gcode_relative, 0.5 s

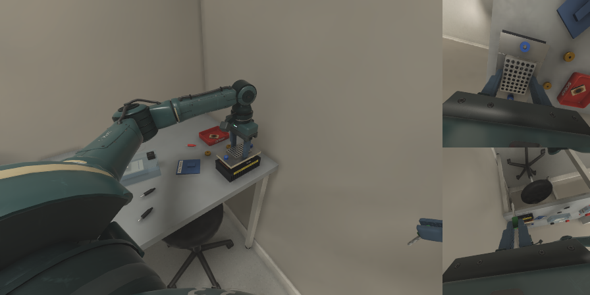R 409 -146 190, 21 67 -71, -95 32 2, 10. L 531 279 88, 1 -1 -100, 31 95 0, 55. Base. Head 36 37. Camera 100 51 458, 65 47 -60, 58 -81 0

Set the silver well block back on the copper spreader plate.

T1 G91 G1 X0.0 Y0.0 Z0.0 A0.0 B0.0 C0.0 S0.4
T2 G91 G1 X0.0 Y0.2 Z-5.5 A0.0 B0.0 C0.0 S43.5
